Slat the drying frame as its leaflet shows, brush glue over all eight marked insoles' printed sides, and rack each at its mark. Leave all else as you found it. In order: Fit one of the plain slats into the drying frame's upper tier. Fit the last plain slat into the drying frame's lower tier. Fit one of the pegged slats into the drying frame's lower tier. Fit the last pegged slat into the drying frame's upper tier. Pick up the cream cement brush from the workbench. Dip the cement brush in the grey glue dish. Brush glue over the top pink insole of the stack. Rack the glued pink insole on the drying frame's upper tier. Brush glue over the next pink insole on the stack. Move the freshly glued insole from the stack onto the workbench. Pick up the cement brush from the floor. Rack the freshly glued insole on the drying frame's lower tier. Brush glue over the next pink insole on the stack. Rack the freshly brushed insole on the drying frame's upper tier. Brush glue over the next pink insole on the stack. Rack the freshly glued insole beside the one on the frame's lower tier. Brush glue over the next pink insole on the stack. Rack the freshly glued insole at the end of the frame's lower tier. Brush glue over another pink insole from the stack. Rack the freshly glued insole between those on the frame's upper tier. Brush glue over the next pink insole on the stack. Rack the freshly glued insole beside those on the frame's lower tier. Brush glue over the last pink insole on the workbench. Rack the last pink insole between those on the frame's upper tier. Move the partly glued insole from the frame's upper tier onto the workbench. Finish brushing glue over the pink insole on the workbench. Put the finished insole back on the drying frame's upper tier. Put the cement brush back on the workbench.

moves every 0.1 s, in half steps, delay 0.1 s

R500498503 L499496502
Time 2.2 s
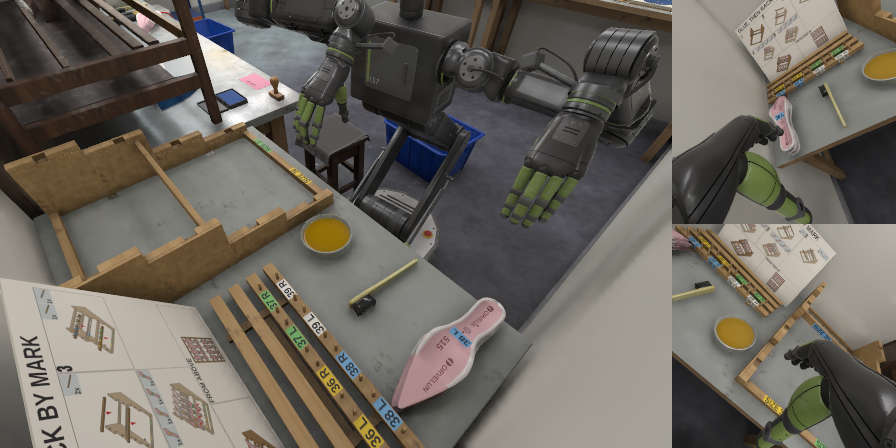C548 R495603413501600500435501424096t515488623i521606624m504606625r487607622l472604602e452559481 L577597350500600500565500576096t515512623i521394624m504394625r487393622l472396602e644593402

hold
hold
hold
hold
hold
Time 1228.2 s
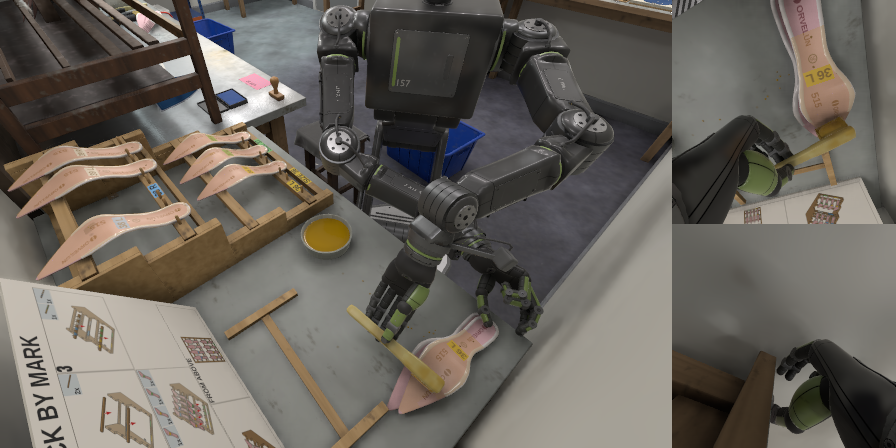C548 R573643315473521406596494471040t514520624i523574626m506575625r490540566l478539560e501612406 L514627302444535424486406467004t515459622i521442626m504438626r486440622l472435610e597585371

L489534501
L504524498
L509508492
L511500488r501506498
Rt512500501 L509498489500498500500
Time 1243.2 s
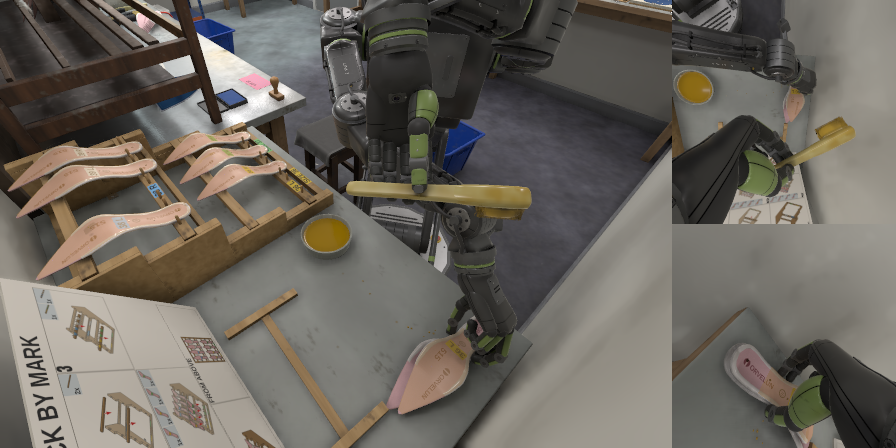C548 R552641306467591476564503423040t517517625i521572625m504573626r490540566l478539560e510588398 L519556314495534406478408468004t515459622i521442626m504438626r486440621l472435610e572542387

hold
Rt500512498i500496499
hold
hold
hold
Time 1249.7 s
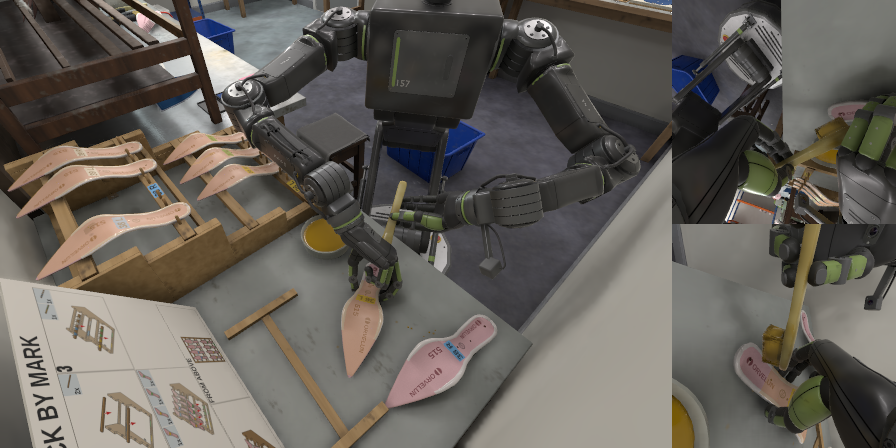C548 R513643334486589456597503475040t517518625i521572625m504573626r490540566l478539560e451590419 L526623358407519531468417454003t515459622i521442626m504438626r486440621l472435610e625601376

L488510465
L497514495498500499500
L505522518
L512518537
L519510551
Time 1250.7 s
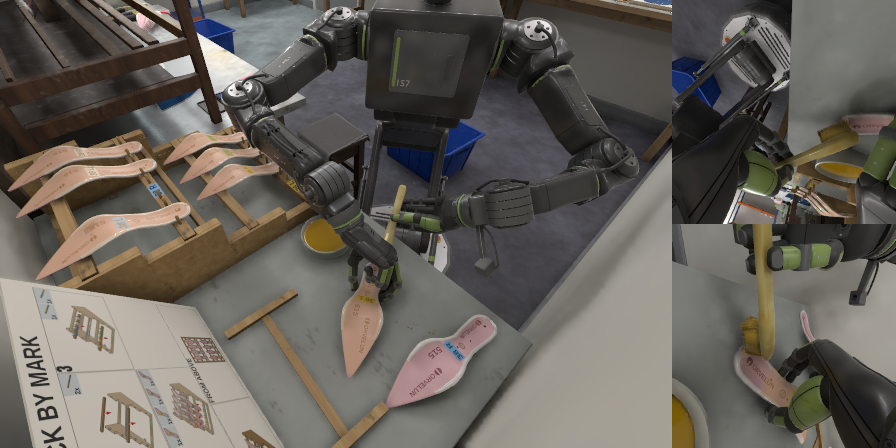C548 R513643334486589456597503475040t517518625i521572625m504573626r490540566l478539560e451590419 L528628364407520531467418454003t514459622i521442626m504439625r486438622l472435610e629604378

L475478425
L484492457
L499514504m500499501
L511518539m500498502
L519510554m500498502
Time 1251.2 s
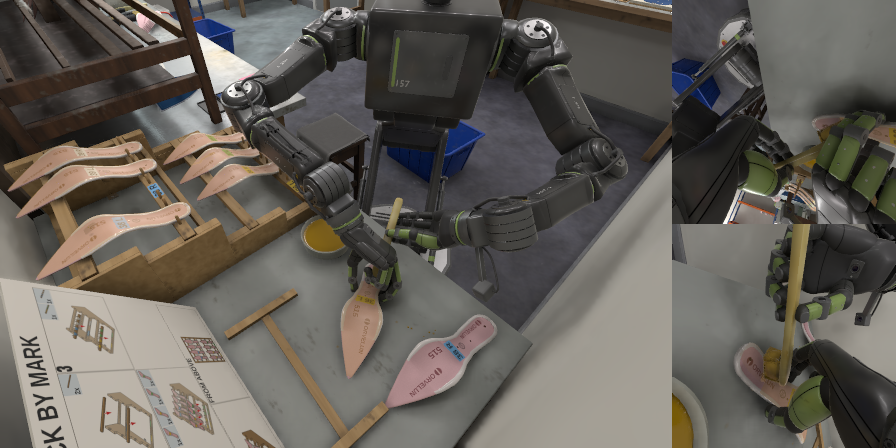C548 R513643334486589456597503475040t517518625i521572625m504573626r490540566l478539560e451590418 L526628358407520531467418454003t514459622i521443626m504438626r486437622l472435610e624603376

L521502555r501505498
L516498549m500501499
L504494517
L493492478
L480482440
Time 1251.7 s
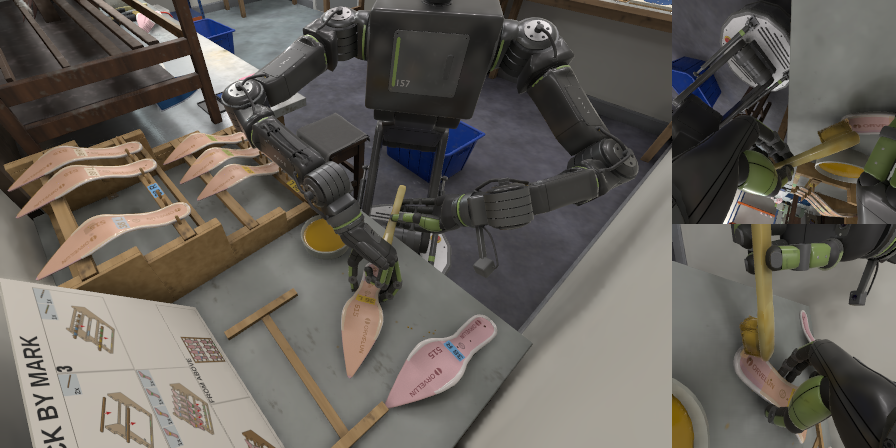C548 R513643334486589456597503475040t517518625i521572625m504573626r490540566l478539560e451590418 L528628364407520531467418454003t514459622i521443626m504438626r486438621l472435610e629604378

L475478425
L485494460
L499514502
L504514514r500503499
hold
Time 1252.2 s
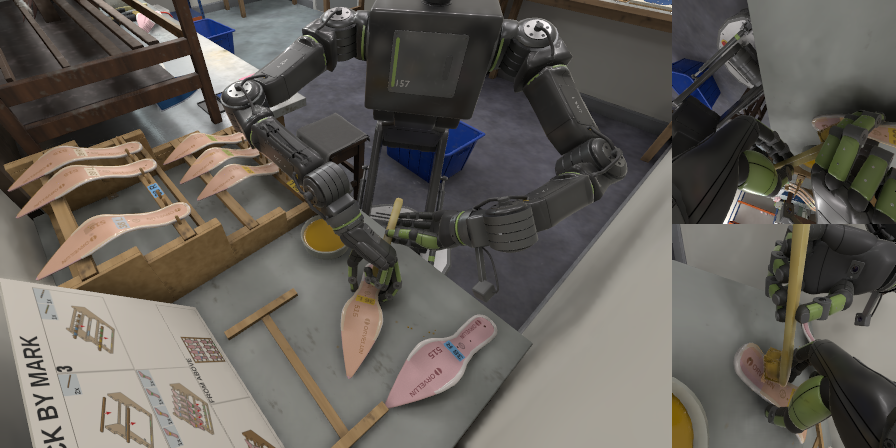C548 R513643334486589456597503475040t517518625i521572625m504573627r490540566l478539560e451590418 L525628356407520531467418454003t514459622i521443626m504438625r486437621l472435610e622602376

L502500501m500501500r501505498
hold
hold
L509502526
L516504549
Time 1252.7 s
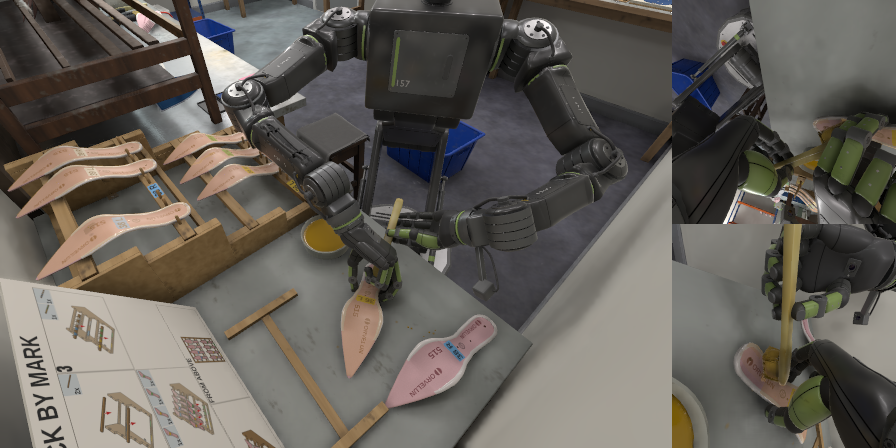C548 R513643334486589456597503475040t517518625i521572625m504573626r490540566l478539560e451590418 L526628358407520531467418454003t514459622i521443626m504439626r487437621l472435610e624603376

L519500557
L516496549
L505496515
L492492479
L479482442
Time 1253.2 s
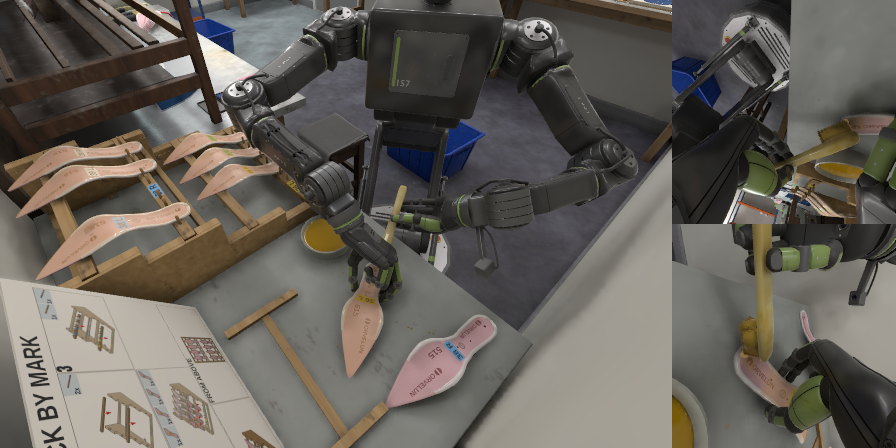C548 R513643334486589456597503475040t517518625i521572625m504573626r490540566l478539560e451590418 L528628364407520531467418454003t514459622i521443626m504439626r487438621l472435610e629604378

L475476425
L486494458
L500514506r500503499
L512518537
L518510553
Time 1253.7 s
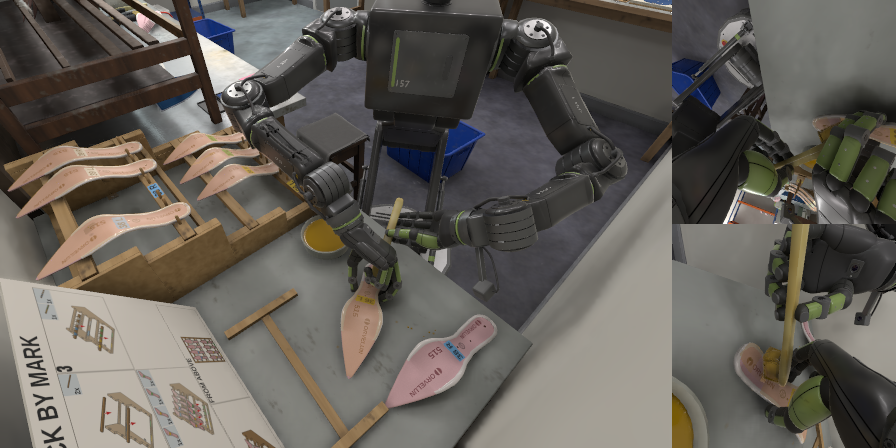C548 R513643334486589456597503475040t517518625i521572625m504573626r490540566l478539560e451590419 L526628358407520531467418454003t514459622i521443626m504439626r487438621l472435610e624603376

L519502557m500501499r501505498e542506513
L516496549l500500499
L507496517
L494494479
L479482442
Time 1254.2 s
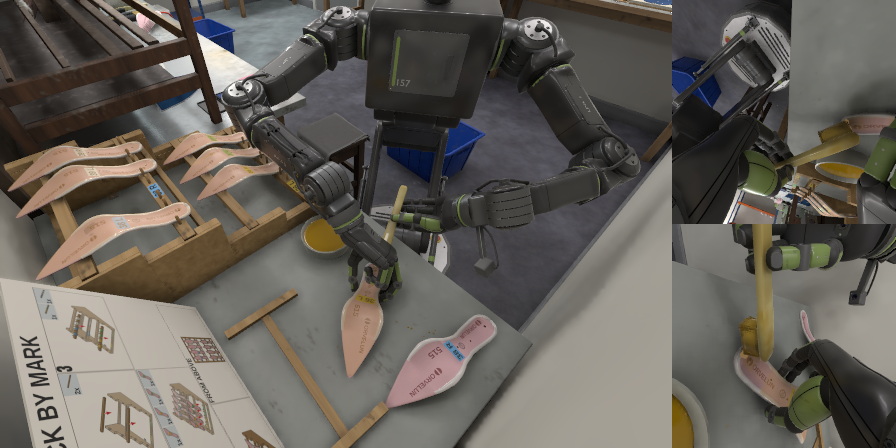C548 R513643334486589456597503475040t517518625i521572625m504573626r490540566l478539560e451590418 L529628364407520531467418454003t514459622i521443626m504439625r487438621l472435609e629604378

L472476425
L484492457l500500501
L500514503r500503499
L514518539
L519510554m500500501
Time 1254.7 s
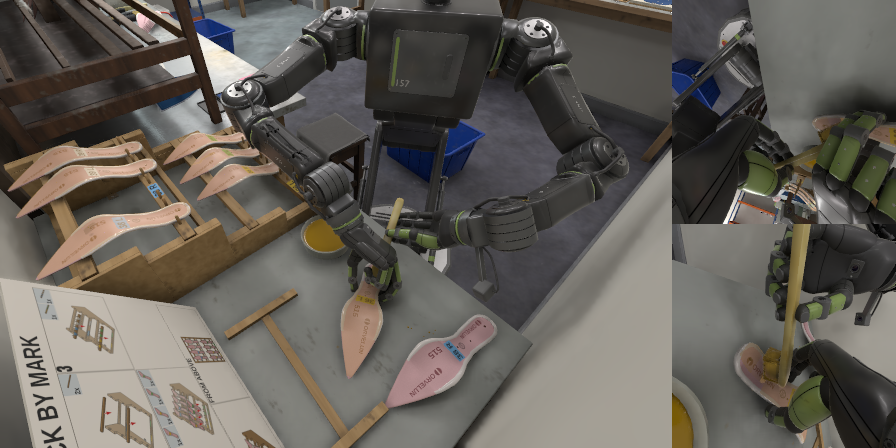C548 R513643334486589456597503475040t517518625i521572625m504573626r490540566l478539560e451590419 L526628358407520531467418454003t514459622i521443626m504439625r487438621l472435610e624602376

L518502555r501505498
L516498551
L511492530
L502486510
L489474498
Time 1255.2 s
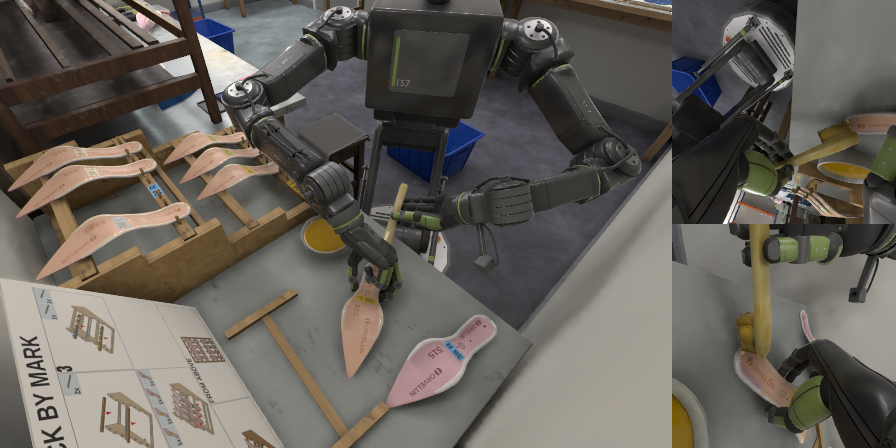C548 R513643334486589456597503475040t517518625i521572625m504573626r490540566l478539560e451590419 L529627368407520531467418454003t515459622i521442626m504439626r488439620l472435610e631604379

L480466496m500500499
L484476497
hold
hold
hold
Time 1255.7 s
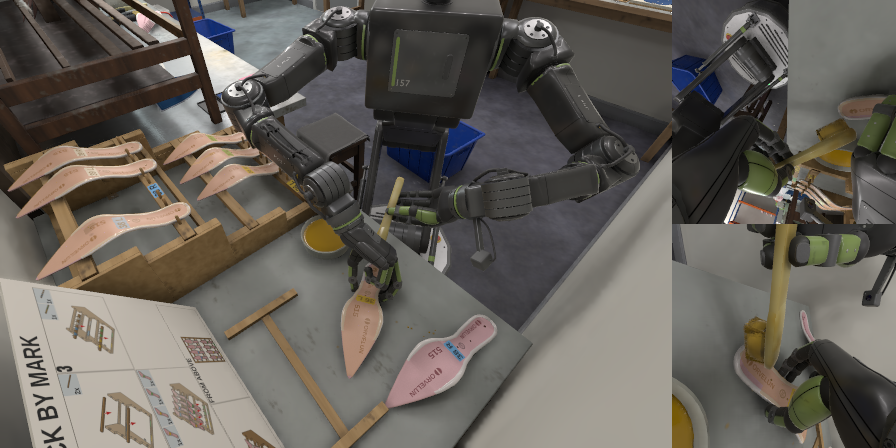C548 R513643334486589456597503475040t517518625i521572625m504573626r490540566l478539560e451590419 L526623366407520531467418454003t515459622i521442626m504439625r488439620l473435610e628602377

L500498503
hold
hold
hold
hold
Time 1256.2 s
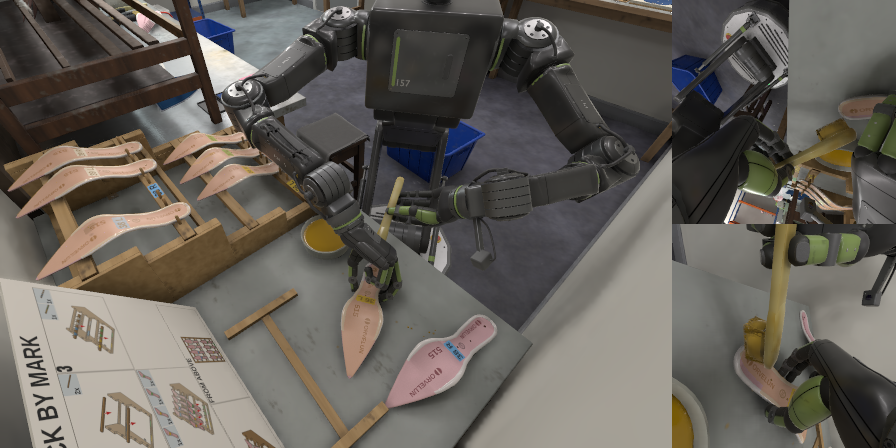C548 R513643334486589456597503475040t517518625i521572625m504573626r490540566l478539560e451590418 L526623367407520531467418454003t515459622i521442626m504439625r488439620l473435610e628602377

hold
hold
hold
hold
hold
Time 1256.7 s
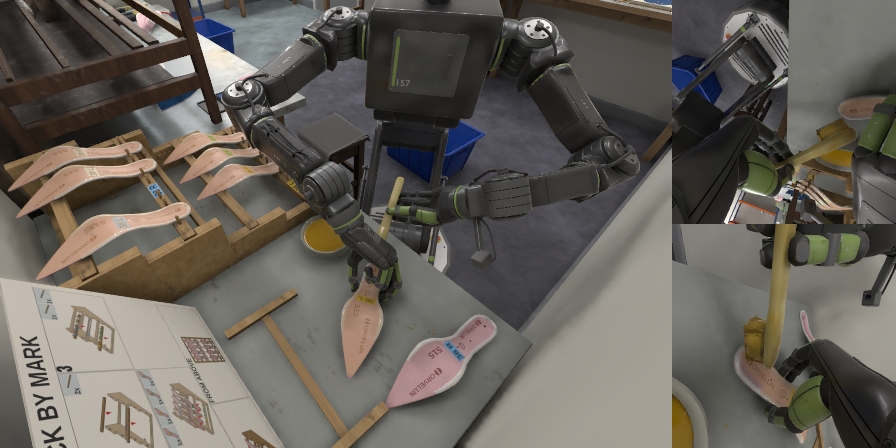C548 R513643334486589456597503475040t517518625i521572625m504573626r490540566l478539560e451590419 L526623367407520531467418454003t515459622i521442626m504439625r488439620l473435610e628602377

L492500491500496503500
L482502479502492504500
L475504465503490505500
L474506456502492504500
L479506460
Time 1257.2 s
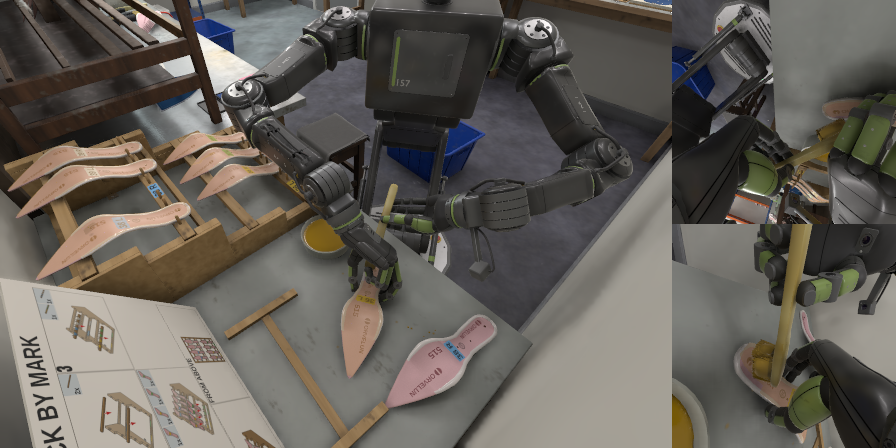C548 R513643334486589456597503475040t517518625i521572625m504573626r490540566l478539560e451590419 L521624359405517526472418451003t515459622i521442626m504439625r488439620l473435610e623603376

L488504474500498500500
L498512496
L507522517
L514520539
L519512554
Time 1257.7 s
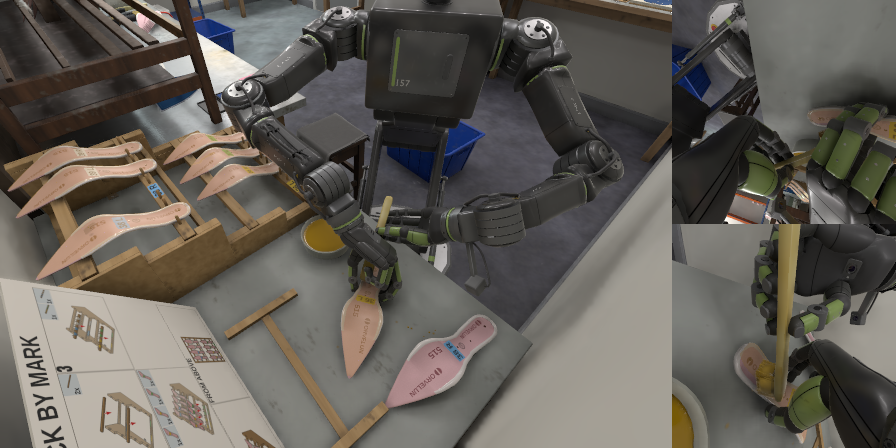C548 R513643334486589456597503475040t517518625i521573625m504573626r490540566l478539560e451590419 L521628360405516525473417451003t514459622i521443625m504439625r487437621l472435610e624605377

L519502557m500501500l500502499
L516498549i499513495
L505496518m500502500
L494492479
L479482439
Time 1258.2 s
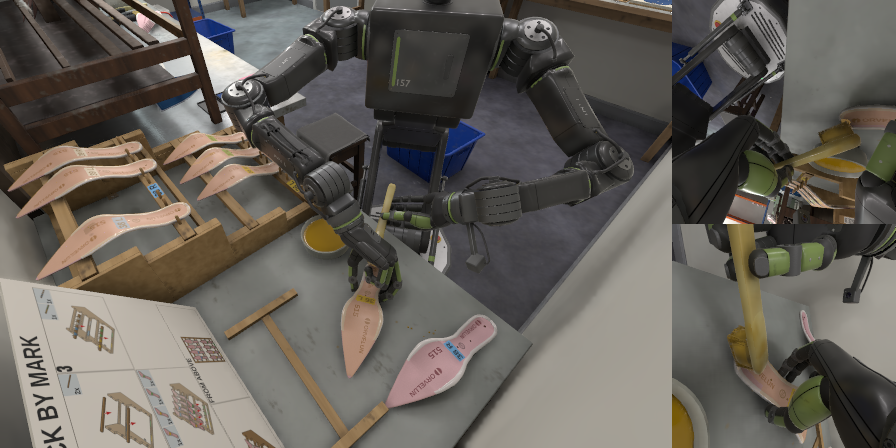C548 R513643334486589456597503475040t517518625i521572625m504573626r490540566l478539560e451590418 L524628366404516525473417451003t514459622i521443626m504439626r487438621l472436609e629606379

L474476424
L484492457
L500514506m500499500l500499501
L514518539
L521510552m500499499
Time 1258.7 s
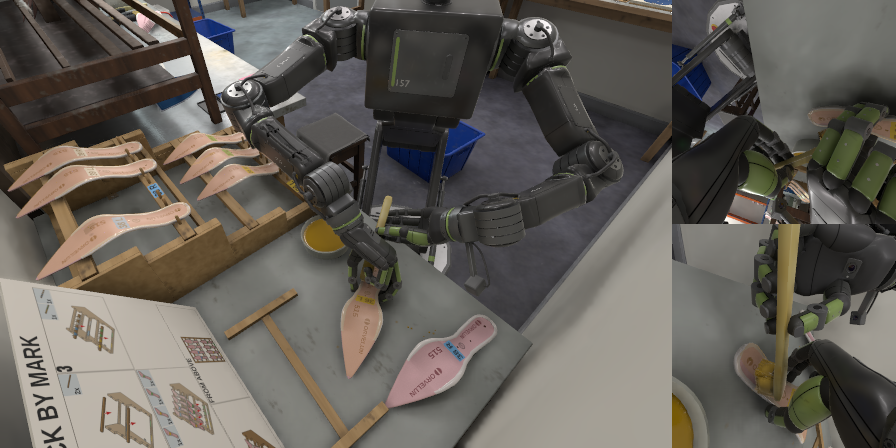C548 R513643334486589456597503475040t517518625i521572625m504573626r490540566l478539560e451590419 L521628360405516525473417451003t514459622i520443626m504439626r487437621l473435610e624605377

L519504557r501506498
L516498549l500501499
L504496517m500501500
L492492479
L480482440
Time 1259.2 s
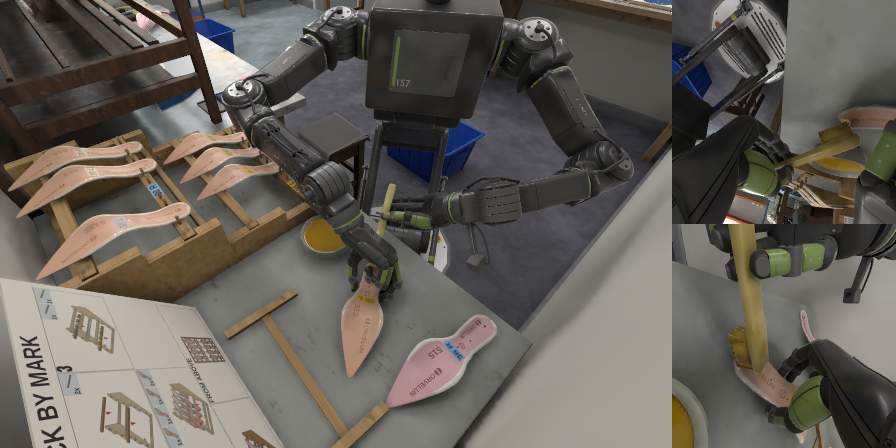C548 R513643334486589456597503475040t517518625i521572625m504573626r490540566l478539560e451590418 L523628366404516525473417451004t514459622i521443626m504438625r488438621l473435609e628606379

L474476424
L484492457
L499514502t503482492r500503499
L507516514
hold
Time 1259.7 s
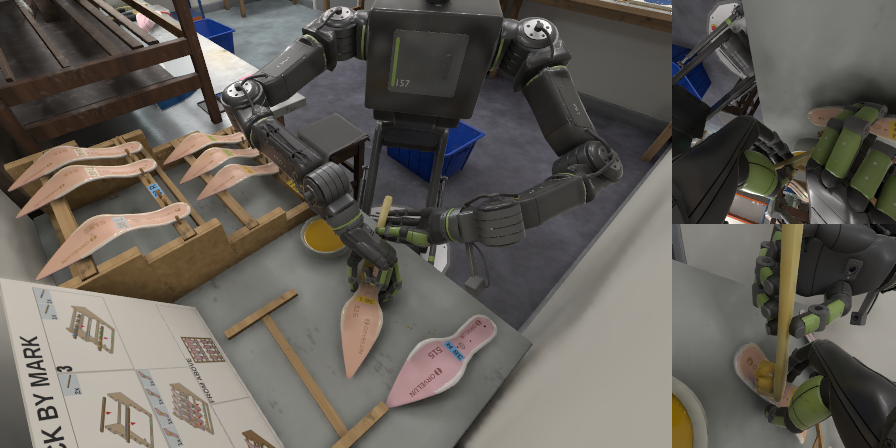C548 R513643334486589456597503475040t517518625i521573625m504573627r490540566l478539560e451590418 L521628357405516525473418450003t514459622i520443626m504439625r488438621l473435609e622604377

Lm500501501l500500501
hold
hold
L509504526
L518506550
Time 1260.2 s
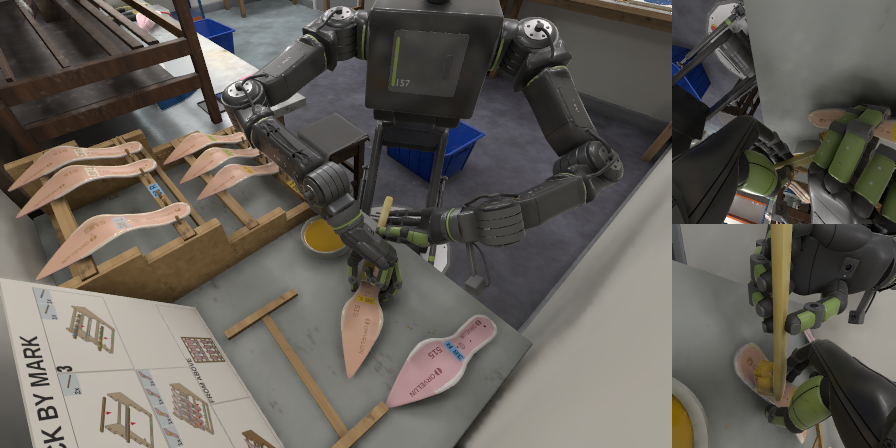C548 R513643334486589456597502475040t517518625i521572625m504573627r490540566l478539560e451590418 L521628359405516525473417451003t514459622i520443626m504439626r488437621l473435610e624605377

L520502560
L516496551
L504496517m500500498l500501499
L493492478
L480482440m500499498
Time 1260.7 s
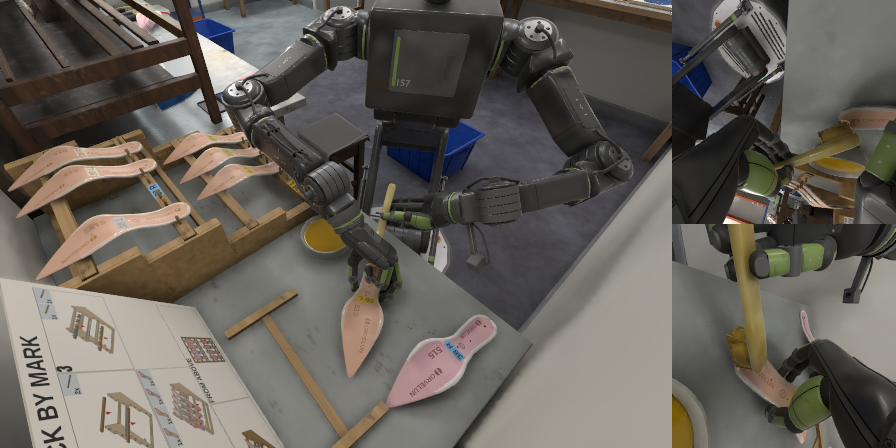C548 R513643334486589456597503475040t517518625i521572625m504573627r490540566l478539560e451590418 L524628366404516525473417450003t514459622i520443626m504439625r488438621l473435609e628606379

L474476424m500500499
L484492457r500503499
L500514506i499515494m500501501
L514518539
L519510554
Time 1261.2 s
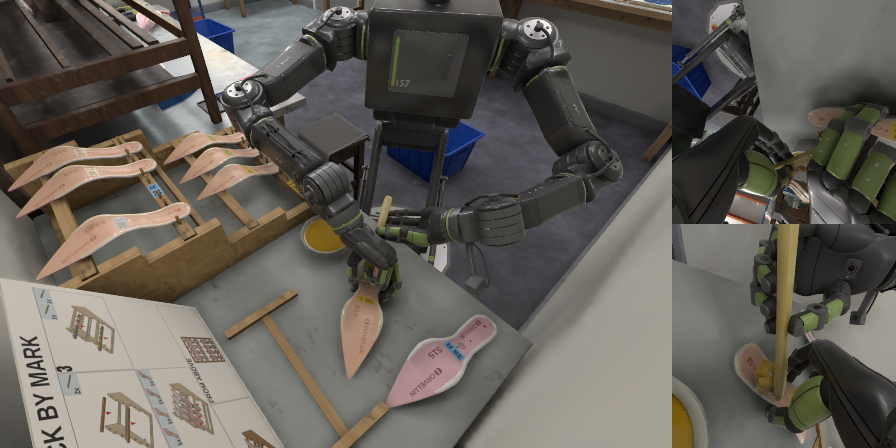C548 R513643334486589456597503475040t517518625i521572625m504573627r490540566l478539560e451590419 L521628359405516525473417450003t513459622i520443626m504439625r487437621l473435609e624605377

L519504557m500501501l500500501
L516498549
L504496517m500502500l500501501
L492492479
L480482440m501503498l500502499
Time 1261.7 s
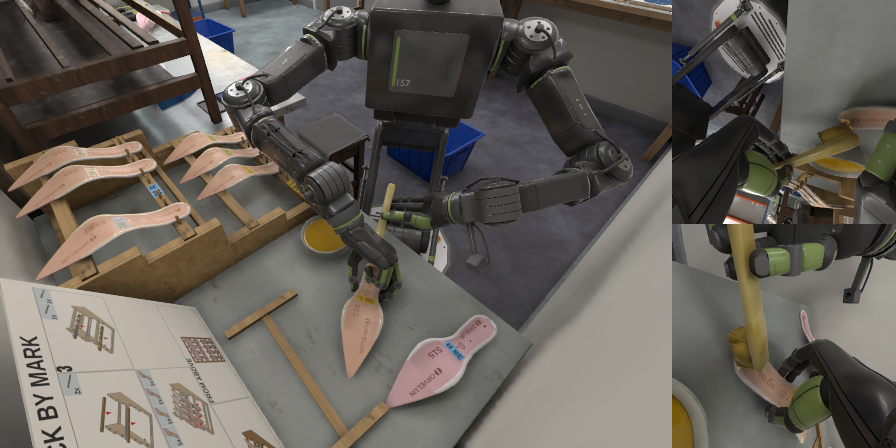C548 R513643334486589456597503475040t517518625i521572625m504573627r490540566l478539560e451590418 L523628366404516525473417450003t513459622i519443626m504439626r487437621l473435610e628606379

L475476425l499500499
L484492457
L500514503
L514518539
L519510554
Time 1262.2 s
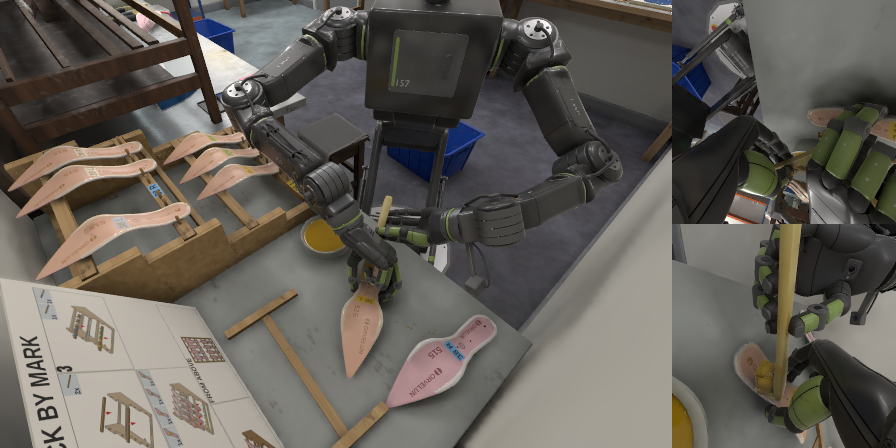C548 R513643334486589456597503475040t517518625i521572625m504573627r490540566l478539560e451590419 L521628359405516525473417451003t513459622i519443625m505440625r487438621l472435609e624605377

L519504557
L518498553
L509492532
L505486510
L511476491
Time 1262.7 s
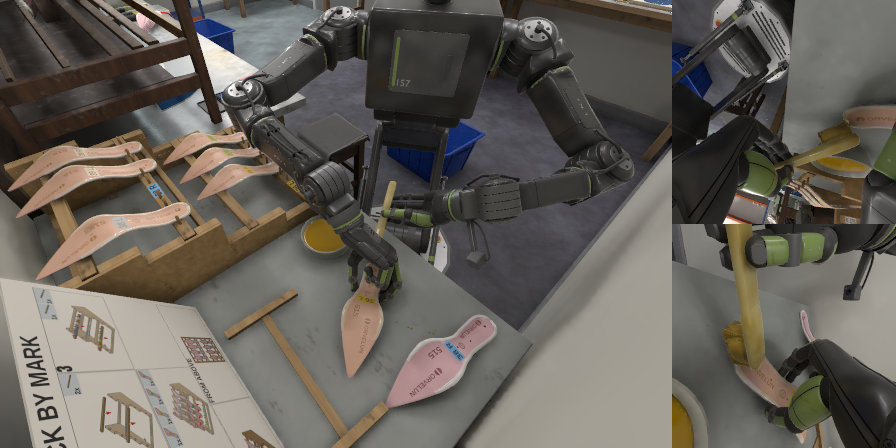C548 R513643334486589456597503475040t517518625i521572625m504573627r490540566l478539560e451590419 L525627369404516525473417450003t514459622i519443626m505440625r488439620l472435609e631607380

L517468480m499499500l501500500
L512474486m498498501
L504490498
L500496503
Lm501500500
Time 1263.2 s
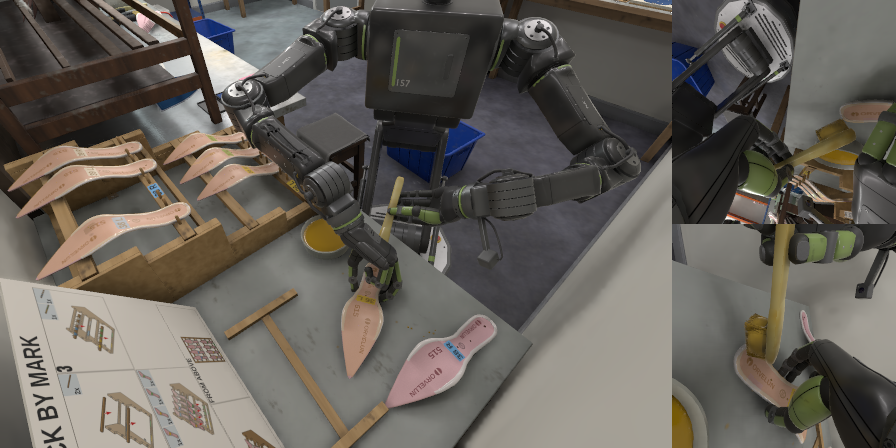C548 R513643334486589456597503475040t517518625i521572625m504573627r490540566l478539560e451590419 L527623367405516525473418450004t514459622i519442626m503438626r488439620l473435609e632604379

Lm501501500
hold
hold
hold
hold
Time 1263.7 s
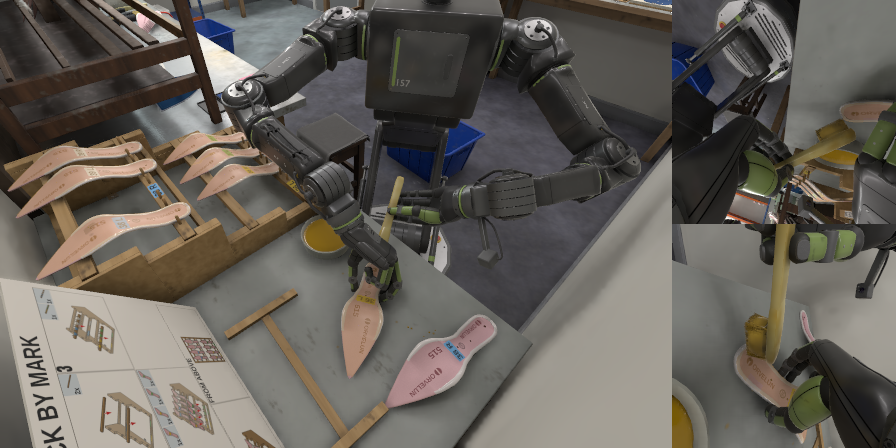C548 R513643334486589456597503475040t517518625i521573625m504573627r490540566l478539560e451590419 L527623367405516525473418450003t514459622i519442626m504439626r488439620l473435609e632604379

hold
hold
hold
hold
hold
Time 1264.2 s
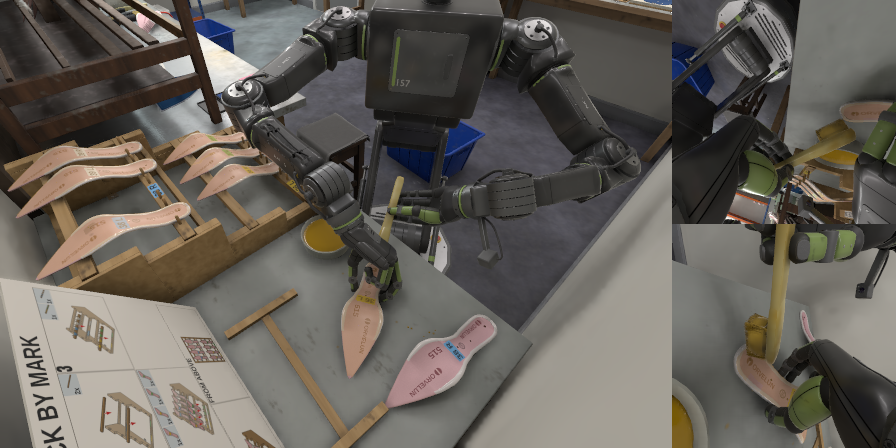C548 R513643334486589456597503475040t517518625i521573625m504573627r490540566l478539560e451590419 L527623367405516525473418450003t514459622i519442626m504439626r488439620l473435609e632604379

L489500491
L477500477
L469502465498498499500
L469504457
L477504459
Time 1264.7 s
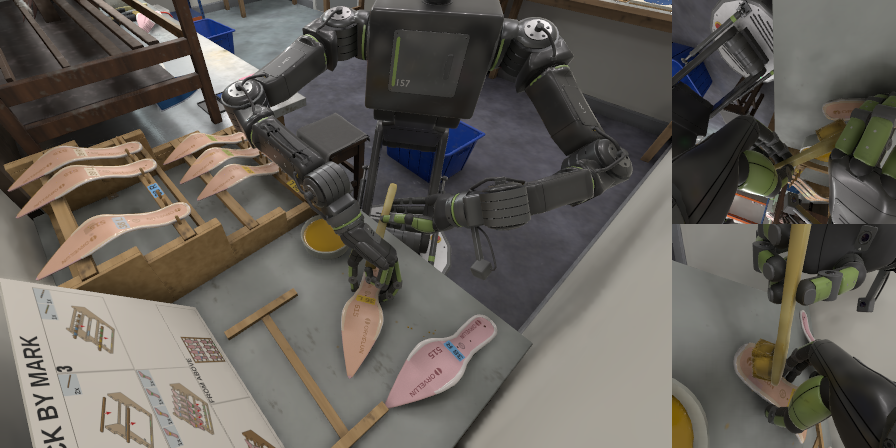C548 R513643334486589456597503475040t517518625i521573625m504573627r490540566l478539560e451590418 L521624359404517524473418450003t514459622i519442626m504439626r488439620l473435609e623603376

L488504471
L498514496
L505522518
L514520539
L519510554m500500499
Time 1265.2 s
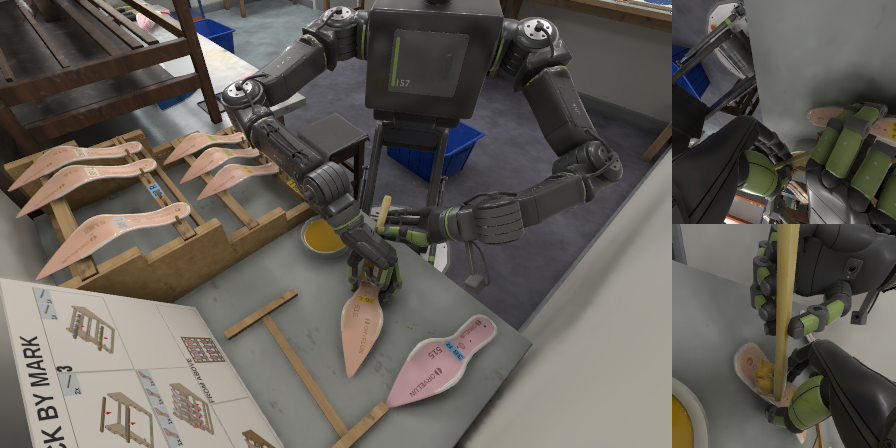C548 R513643334486589456597503475040t517518625i521573625m504573627r490540566l478539560e451590419 L521628359404517524473417451003t513459622i519443626m504439626r487437621l473435609e623605377

L521502558500500497500l500501500e539504510
L516498549m500501498r500505498e532498506
L504496517l499502500
L492494479m501502499
L480482440m501503500l500502500
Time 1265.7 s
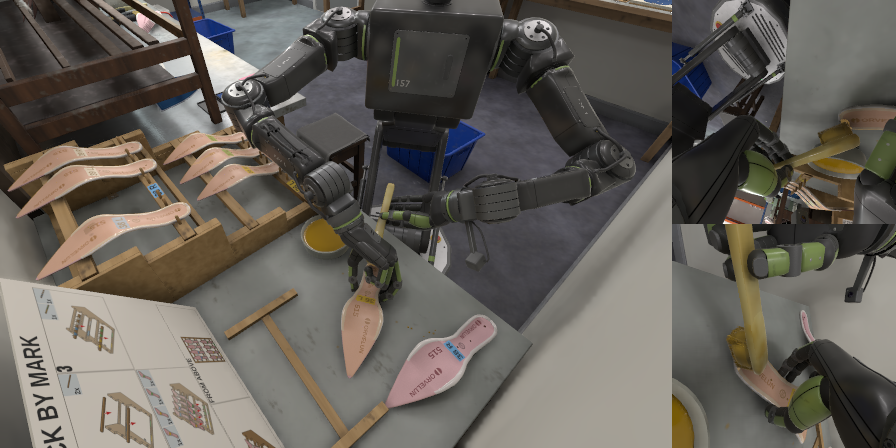C548 R513643334486589456597503475040t517518625i521572625m504573627r490540566l478539560e451590418 L523628366405518524472417451003t513459622i519443626m504439624r487438621l472436609e628605378

L475476422502500501500
L484492457m499500501l501499500
L500514506m498499501r500502499
L512518537m498498501
L519510554
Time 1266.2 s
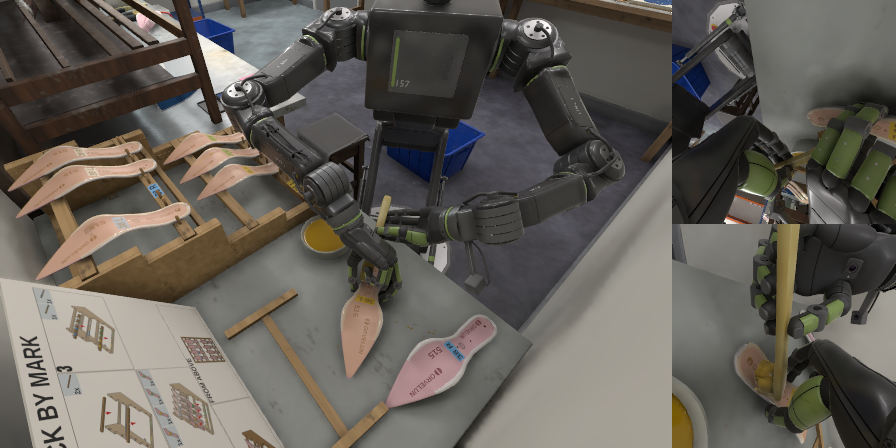C548 R513643334486589456597503475040t517518625i521572625m504573627r490540566l478539560e451590419 L521628359404517524473417451003t513459622i519443626m503439626r487437620l473435609e624604377

L521502558r501505498l499500500
L518498550m501500499l499501500
L504496517
L492494479
L480482440
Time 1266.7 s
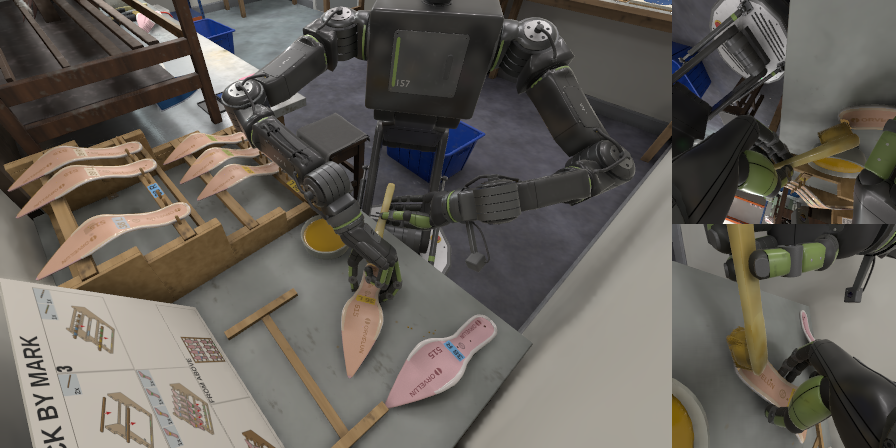C548 R513643334486589456597503475040t517518625i521572625m504573627r490540566l478539560e451590418 L523628366404517524473417451004t513459622i519443626m504438625r487438620l472435609e628606378

L474476424
L484492457m500501500
L500514506r500502499
L514518539
L519510554r500504499l501500500
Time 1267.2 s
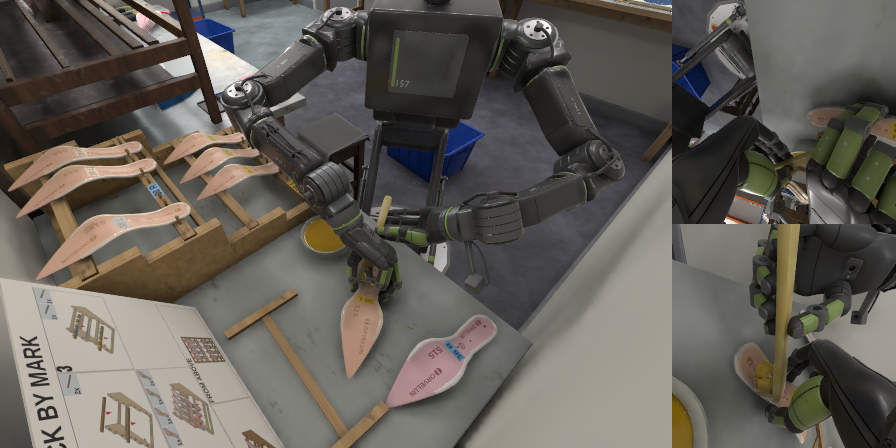C548 R513643334486589456597503475040t517518625i521573625m504573627r490540566l478539560e451590418 L521628360404517524473417451003t513459622i519443626m504439625r487438620l472435609e624604377

L519502557
L516498551m501501500l502501499
L511492530
L505488510
L511476491
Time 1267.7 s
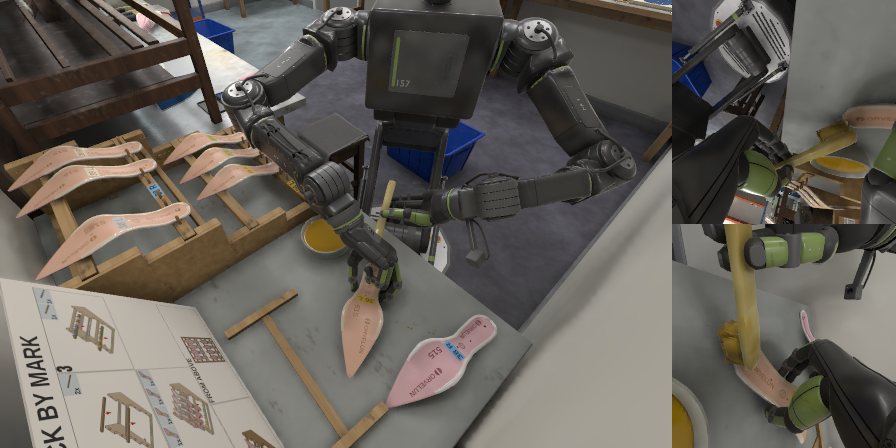C548 R513643334486589456597503475040t517518625i521572625m504573627r490540566l478539560e451590418 L524628369404517524473417451003t514459622i519442626m505439625r487439620l474436608e631606379

L519466482m499500500l498500501
L515474486
hold
hold
hold
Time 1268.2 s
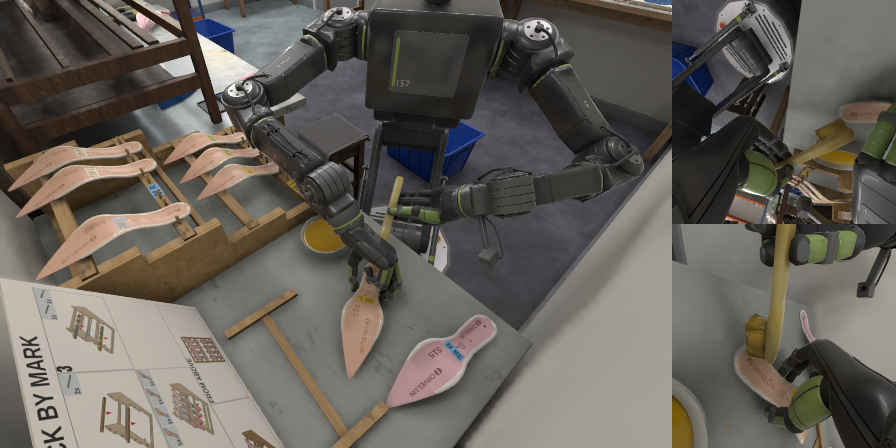C548 R513643334486589456597503475040t517518625i521572625m504573627r490540566l478539560e451590418 L527623366404517524473418450003t514459622i519442626m504439625r487440620l472436609e632603379

hold
hold
hold
L499500504
hold
